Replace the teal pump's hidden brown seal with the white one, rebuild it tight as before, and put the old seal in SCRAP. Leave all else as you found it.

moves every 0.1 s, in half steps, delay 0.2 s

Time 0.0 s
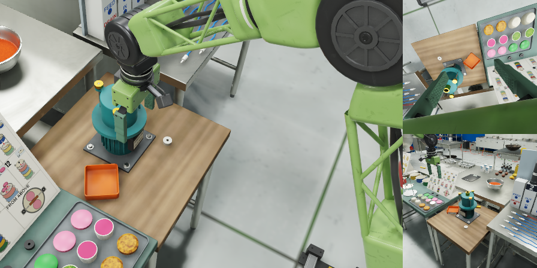C551 R485697410500600500455500411104e557566349

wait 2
R499500499 B500499500
R497500497
R499500496 B500498500
R498500494 B500497500
R496500493 B500496500
R495500491 B500495500
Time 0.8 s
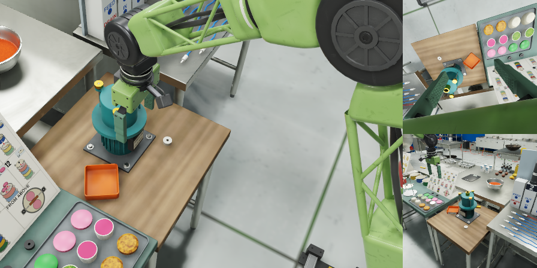C551 R485697409500600500455500411104e558566349

R496500490 B500494500
R496500490 B500494500
R495500488 B500493500
R492500485 B500493500
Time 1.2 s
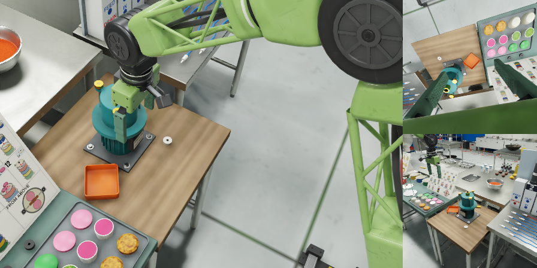C551 R485697410500600500455500411104e558566350

R492500485 B500492500
R491500484 B500491500
R491500484 B500490500
R493500483 B500490500
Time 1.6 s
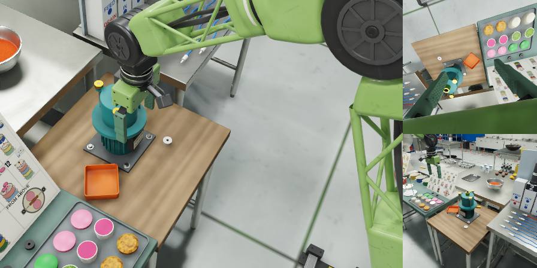C551 R485697409500600500455500411104e559566352

R491500481 B500490500
R490500480 B500489500
R490500480 B500488500
R490500480 B500487500
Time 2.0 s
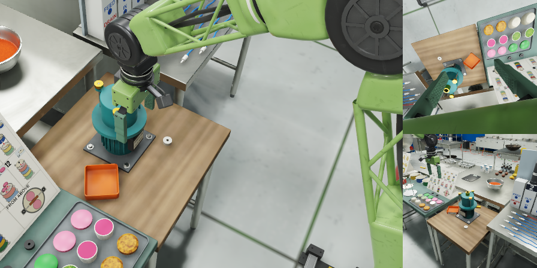C551 R485697409500600500455500411104e561566354

R487500477 B500487500
R487500477 B500487500
R487500477 B500486500
R489500475 B500485500
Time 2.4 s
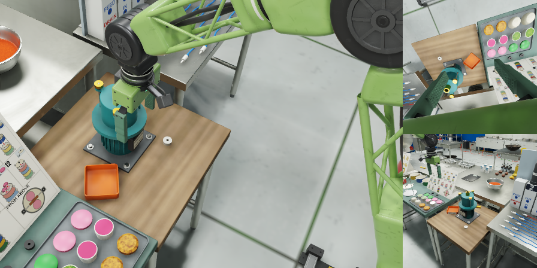C551 R485697409500600500455500411104e562565356

R487500474 B500485500
R486500472 B501485500
R486500472 B501485500
R485502474 B499484500
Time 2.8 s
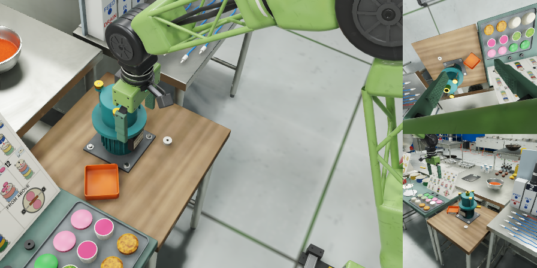C551 R486697410500600500455500411104e564565360

R488498471 B499484500
R486500472 B501484500
R485502471 B501483500
R485500471 B500483500
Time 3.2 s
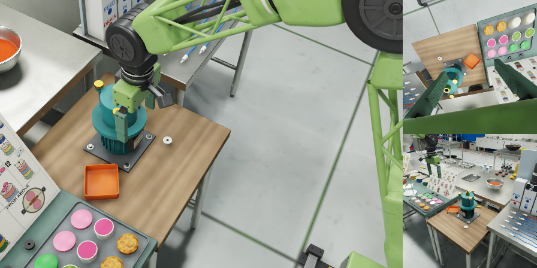C551 R486697410500600500455500411104e566565363

R488498471 B500483500
R483502469 B500483500
R485500468 B500483500
R485498471 B500483500
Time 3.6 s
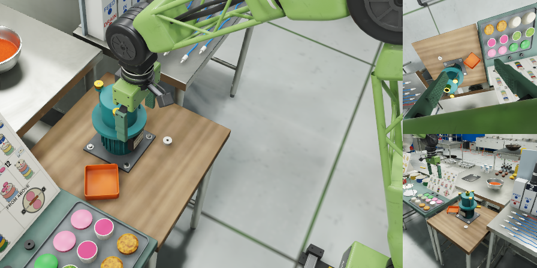C551 R485697410500600500455500411104e568565366

R485500471 B500483500
R485500471 B500483500
R486500469 B500483500
R483500469 B500482500
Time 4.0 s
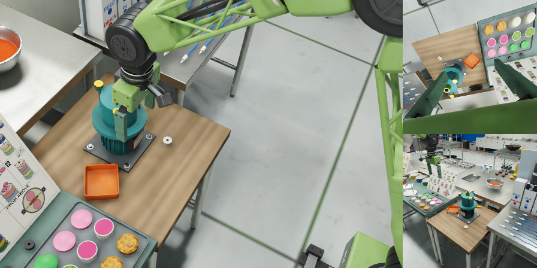C551 R486697410500600500455500411104e570565370

R485500471 B500483500
R486500472 B500483500
R485500468 B500483500
R485500471 B500483500
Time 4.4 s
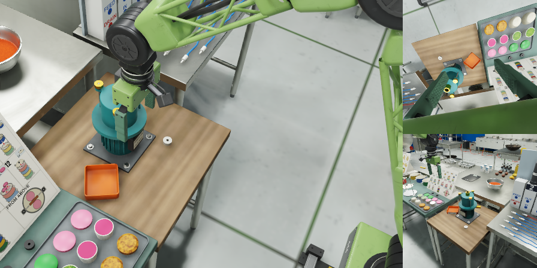C551 R486697410500600500455500411104e571565374

R486500472 B500484500
R486502472 B500484500
R486500472 B500485500
R487500474 B500485500
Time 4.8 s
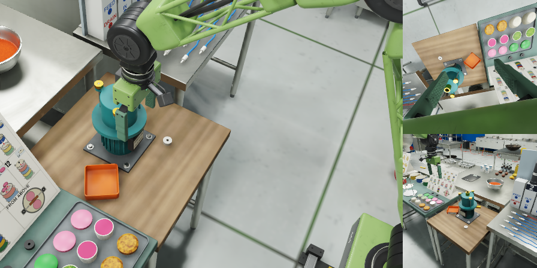C551 R486697410500600500455500411104e573565377

R486500472 B500485500
R487500474 B500485500
R487500477 B501486500
R487500477 B501486500
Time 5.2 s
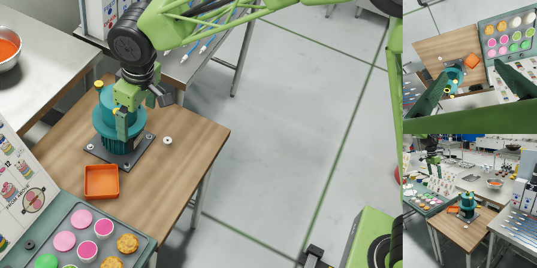C551 R486697410500600500455500411104e575565381

R487502477 B499487500
R491498478 B499488500
R490498480 B501488500
R488502481 B501488500
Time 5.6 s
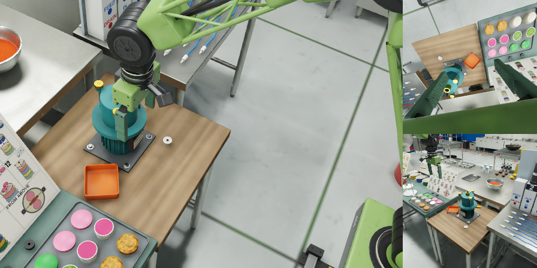C551 R486697410500600500455500411104e576566384

R491500481 B500489500
R493498480 B500490500
R490502482 B500490500
R492500485 B500491500
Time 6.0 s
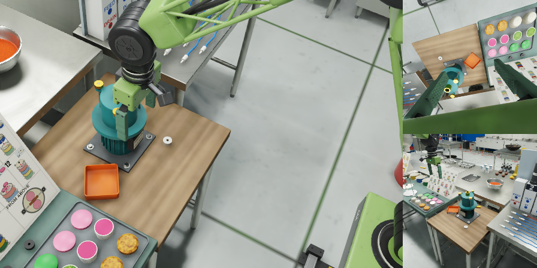C551 R486697411500600500455500411104e577566386

R494498484 B500491500
R492500485 B500492500
R494500490 B500493500
R495500488 B500494500
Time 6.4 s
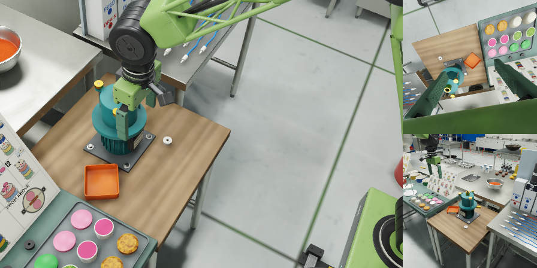C551 R486697411500600500455500411104e577566388

R495500488 B500494500
R495500491 B500495500
R498500494 B500496500
R498500494 B500497500
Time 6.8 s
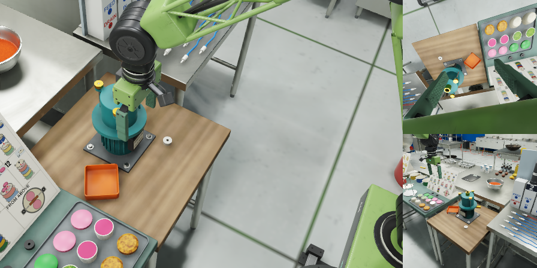C551 R486697411500600500455500411104e578566389

R496500496 B500497500
R497500497
hold
hold
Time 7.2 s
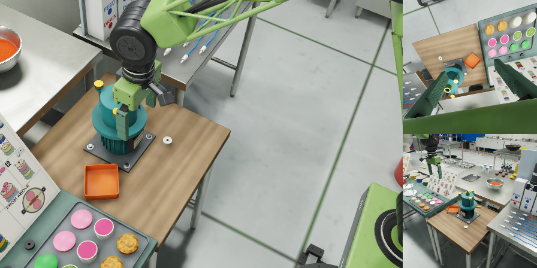C551 R486697411500600500455500411104e578567390

R499500499
hold
hold
hold
R503502521
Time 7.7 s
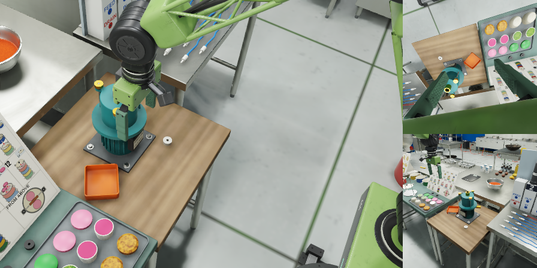C551 R486697411500600500455500411104e578567390

R504504547
R507508577
R510510596
R511510605
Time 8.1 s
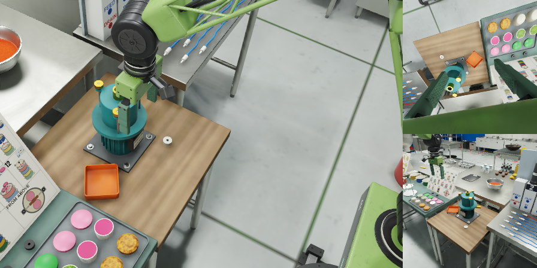C551 R487698420500600500455500411104e578567395

R509510607
R510508601
R510508593500500500500
R509508570
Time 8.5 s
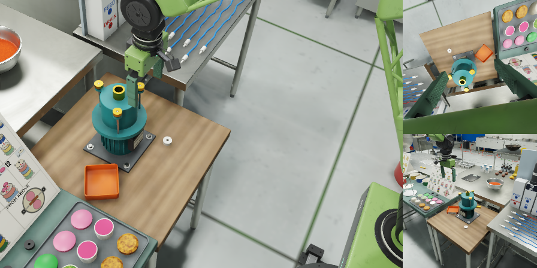C551 R489700443500600500455500411104e577570407

R504506550
R503500527
R503500516
R501502507
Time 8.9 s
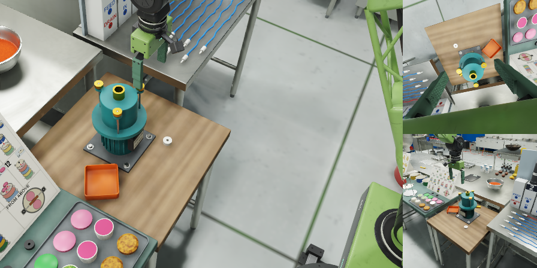C551 R490701455500600500455500411104e576572413

hold
hold
hold
R497502500500514500460
R496506498500526500460
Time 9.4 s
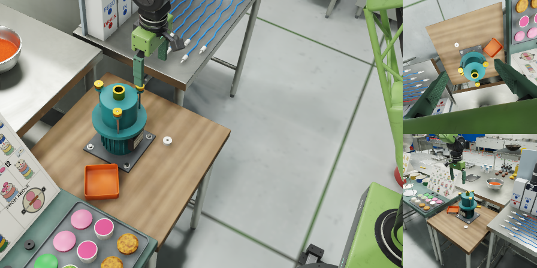C551 R490701456500600500455500411104e576573413

R493512498500532500460
R490516498500534500460
R487520498500536500460
R485522498500536500473
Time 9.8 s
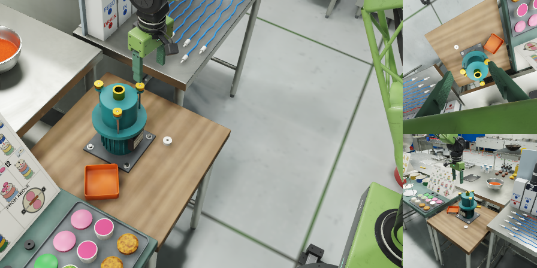C551 R489703456500600500436500423063e574574414

R482526497500536500500
R480528496500536500500
R479530495500534500500
R479532495500534500500
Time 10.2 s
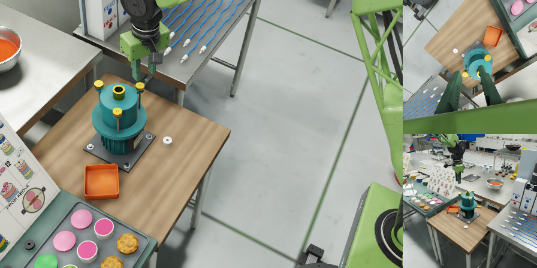C551 R485709455500600500417500444036e569577415

R479532495500536500500
R480532496500536500500
R480532496500536500500
R480532496500536500500
